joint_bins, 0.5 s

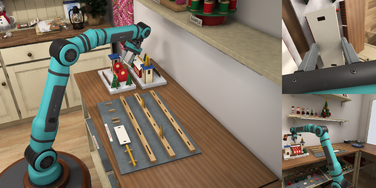R joints -6 21 77 12 113 -67, 746 115 140, -53 14 -84, -81 22 55, 48. Base. Camera -140 -1181 893, 51 66 -54, 78 -62 -2

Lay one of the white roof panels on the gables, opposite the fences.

128 128 131 128 128 128 89 128 128 128
